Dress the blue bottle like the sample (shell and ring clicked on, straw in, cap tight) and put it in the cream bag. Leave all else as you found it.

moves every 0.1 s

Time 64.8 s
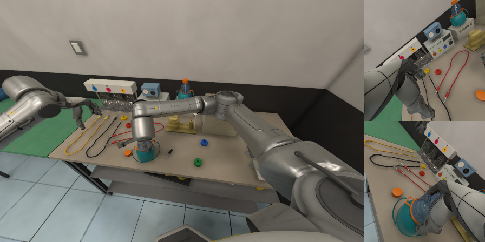C541 R453625347500600500458500591070t512509634i525595635m506596635r489591631e547568351 L393595361500600500489500401087t510501634i525398636m507397636r489397632e356573259 E482542

Rt500512500
Rt500512500
Rt500512500
Rt500512499
Rt500512499
Rt500511499
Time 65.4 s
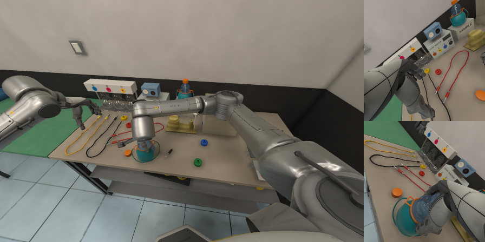C541 R453625347500600500458500591070t512509634i525595635m506596635r489591631e547568351 L393594361500600500489500401087t510501634i525398636m507397636r489397632e356573259 E482542

R501500499t500505500i500496500m500498500
R501502499t500500501i500501500m500501500
R501503499t500499500r500501500
Ri500501500m500501500
Rt500499500i500501500m500501500r500502500
Rt500499500i500502500m500502500r500503500
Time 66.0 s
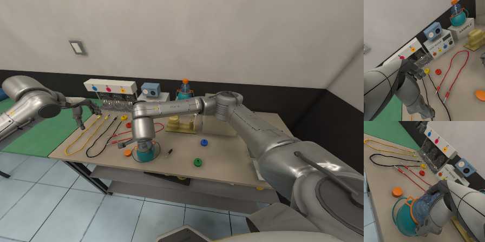C541 R453626347500600500458500591075t511507634i525597635m506598635r489592631e547568351 L393594361500600500489500401087t510501634i525398636m507397636r489397632e356573259 E482542

R501494499t499494500i500505500m500506500r500506500
R501485499m500505500r500509500
R501473500m500502500
R501464500m500499500e500483503
R501458500
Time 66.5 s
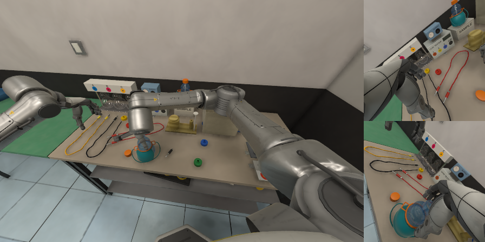C541 R452614347500600500458500591084t510501634i525602635m506602635r489601631e546563352 L393595361500600500489500401087t510501634i525398636m507397636r489397632e356573259 E482542

R502456499
R503456500i500499500
R505459502
R512466506
R520473512e522489502
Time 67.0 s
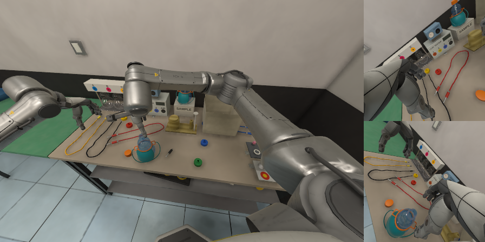C541 R456594349500600500458500591084t510501634i525601635m506601635r489601631e549550353 L393595361500600500489500401087t510501634i525398636m507397636r489397632e356573259 E482542

R530483518500501500500
R539492524
R545498528500501500500
R547499529500502500500
R547499528
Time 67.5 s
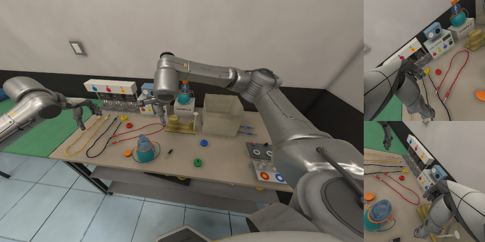C541 R477591363500600500461500592084t510501634i525601635m506601635r489601631e571548351 L393595361500600500489500401087t510501634i525398636m507397636r489397632e356573259 E482542

R546499528e547502489
R546500529500501500500e545503487
R546500529500502500500e542502485
R546499529500502500500
R546499528500502500500
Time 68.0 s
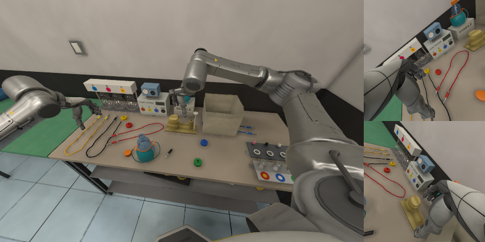C541 R500591378500600500463500593084t510501634i525601635m506601635r489601631e595547343 L393594361500600500489500401087t510501634i525398636m507397636r489397632e356573259 E482542

R546499528
R545500528500502500500
R539506524
R530514519
R519520511
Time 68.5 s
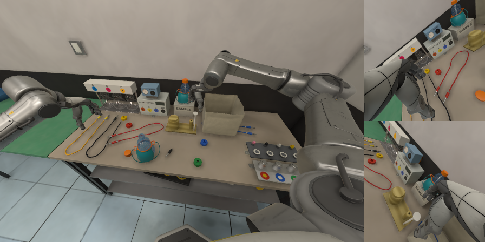C541 R520595391500600500464500593084t510501634i525601635m506601635r489601631e610547334 L392594361500600500489500401087t510501634i525398636m507397636r489397632e356573259 E482542

R509523505
R503518501
R500510499
R500503498
R500500498
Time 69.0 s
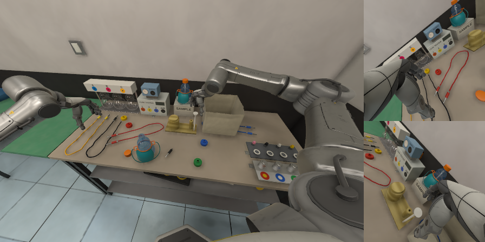C541 R522601392500600500464500593084t510501634i525601635m506601635r489601631e611550333 L392594361500600500489500401087t510501634i525398636m507397636r489397632e356573259 E482542

R500499499
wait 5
R499499498
hold
hold
R500500499i500498500
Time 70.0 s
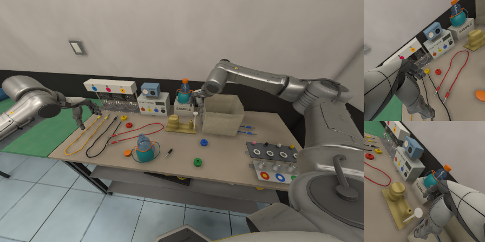C541 R521601392500600500464500593084t510501634i525601635m506601635r489601631e611550333 L392594361500600500489500401087t510501634i525398636m507397636r489397632e356573259 E482542

R499507499t501503500i500495500m500496500r500496500
R499514499t501507500i500492500m500493500r500493500
R499517499t502510500i500490500m500490500r500490500
R500516499t502511500i500489500m500489500r500489500
R501516499t502511500i500489500m500489500r500489500
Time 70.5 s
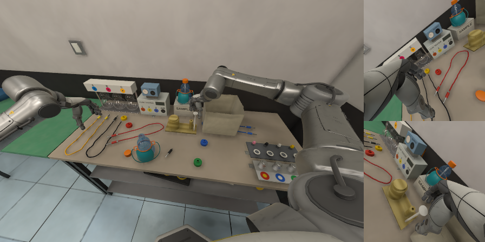C541 R521609392500600500464500593060t512512634i525587635m506589635r489589631e611553333 L392594361500600500489500401087t510501634i525398636m507397636r489397632e356573259 E482542

R501515499t502510500i500495500m500494500r500495500
R500515499t500503500i500496500m500495500r500495500
R500514498t500502500m500496500
R500508499m500499500r500497500
Rt500506500i499496500m500499500
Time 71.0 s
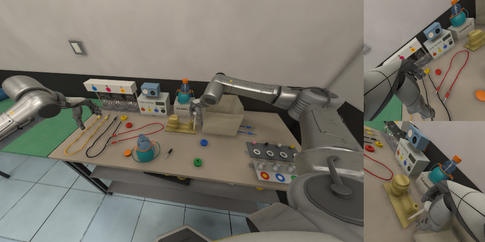C541 R521616392500600500464500593047t513519634i525582635m506583635r489582631e610557333 L392594361500600500489500401087t510501634i525398636m507397636r489397632e356573259 E482542

Rt500502500i500499500m500499500
Rt500503500i500498500m500498500
Rr500498500
Rt501504500i500496500m500496500r500495500
Ri500496500m500495500
Rt501504500i500496500m500495500r500495500
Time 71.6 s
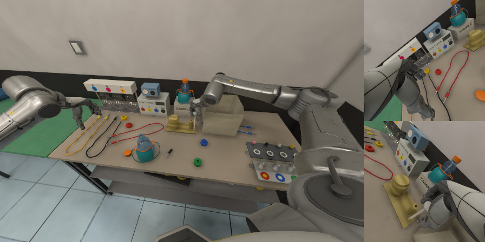C541 R521616392500600500464500593036t514525634i525576635m506577635r489578631e610557333 L392594361500600500489500401087t510501634i525398636m507397636r489397632e356573259 E482542

Rt501504500i500496500m500495500r500495500
Ri500496500m500495500r500495500
Rt501503500i500496500m500495500r500495500
Rt501503500i500496500m500495500r500495500
Rt501504500i500496500m500495500r500495500
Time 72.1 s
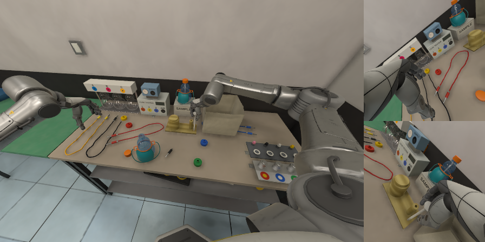C541 R521616392500600500464500593024t515530634i525570635m506570635r489570631e610557333 L392594361500600500489500401087t510501634i525398636m507397636r489397632e356573259 E482542

Ri500496500m500495500r500495500
Rt501504500i500496500m500495500r500495500
Rt501504500i500496500m500495500r500495500
Ri500495500m500495500r500495500
Rt501504500i500495500m500495500r500495500
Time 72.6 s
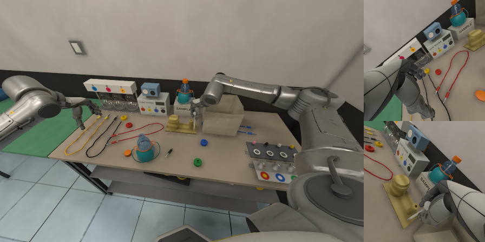C541 R521616392500600500464500593011t516535634i525564635m506562635r489562631e610557333 L392594361500600500489500401087t510501634i525398636m507397636r489397632e356573259 E482542

Rt501504500i500495500m500495500r500495500
Ri500495500m500495500r500495500
Rt501504500i500495500m500495500r500495500
Ri500495500
Rt501504501
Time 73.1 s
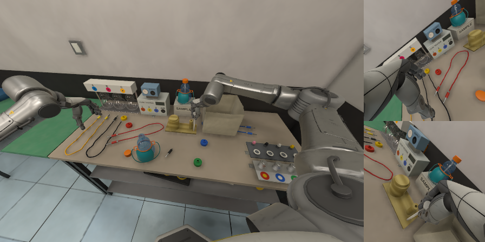C541 R521616392500600500464500593001t517539634i525557636m506555636r489555632e610557333 L392594361500600500489500401087t510501634i525398636m507397636r489397632e356573259 E482542

Rt500502499i499498499m500499499r500497500
Rt500504498r500496500
hold
Rt500505499i500496499m500498500
hold
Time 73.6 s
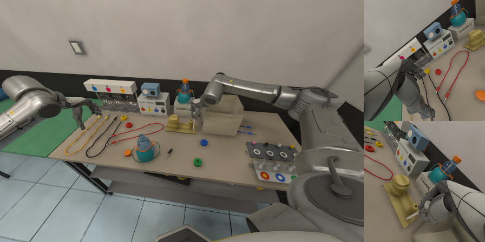C541 R521616392500600500464500593000t517541634i525556635m506554635r489551632e610557333 L392594361500600500489500401087t510501634i525398636m507397636r489397632e356573259 E482542

hold
R500494498
R500488498
R500480499
R500473499
